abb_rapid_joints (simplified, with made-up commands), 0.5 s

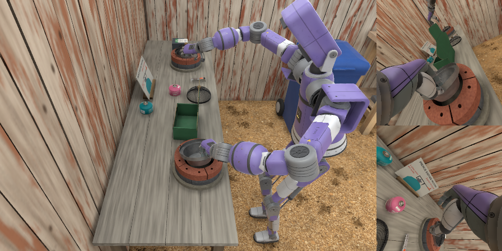R joints 121 63 -120 78 42 -59 42, 572 -559 314, -3 -60 -80, 95 -26 16, 62, tips 15 8 124, 21 85 126, 4 85 125, -12 85 122. L joints 102 56 -113 96 -49 27 119, 485 152 179, 11 -18 -98, -37 91 -21, 0, tips 15 -41 123, 21 -54 125, 5 -53 125, -13 -55 121. Torso joints 512. Base. Camera 589 975 1109, -1 -74 -67, -100 0 1
T_ROB_R: MoveAbsJ [120.5,62.5,-119.8,77.7,41.8,-59.0,41.7], v10, fine, tool0;
T_ROB_R: g_MoveTo 61.5;
T_ROB_R: Set_thumb [15.1,8.2,124.2];
T_ROB_R: Set_index [20.9,84.9,125.6];
T_ROB_R: Set_middle [4.0,84.6,125.1];
T_ROB_R: Set_ring [-12.3,85.3,121.6];
T_ROB_L: MoveAbsJ [102.1,56.3,-113.1,96.2,-48.6,26.9,118.6], v10, fine, tool0;
T_ROB_L: g_MoveTo 0.0;
T_ROB_L: Set_thumb [15.1,-41.2,123.3];
T_ROB_L: Set_index [20.7,-53.8,124.8];
T_ROB_L: Set_middle [5.3,-53.0,125.3];
T_ROB_L: Set_ring [-12.5,-54.7,120.7];
Set_torso [512.2];
Set_base [0.0,0.0,0.0];

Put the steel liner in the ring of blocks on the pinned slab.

T_ROB_R: MoveAbsJ [120.5,62.5,-119.8,77.7,41.7,-59.0,41.7], v10, fine, tool0;
T_ROB_R: g_MoveTo 61.6;
T_ROB_R: Set_thumb [15.1,7.9,124.3];
T_ROB_R: Set_index [21.4,85.0,125.5];
T_ROB_R: Set_ring [-12.1,85.0,121.6];
T_ROB_L: MoveAbsJ [69.5,59.3,-85.4,86.6,-23.2,32.2,78.0], v300, fine, tool0;
T_ROB_L: Set_thumb [13.2,-71.5,107.2];
T_ROB_L: Set_index [18.9,-28.2,110.0];
T_ROB_L: Set_middle [5.2,-45.1,121.2];
T_ROB_L: Set_ring [-11.6,-50.1,118.8];
Set_base [0.1,0.0,0.0];
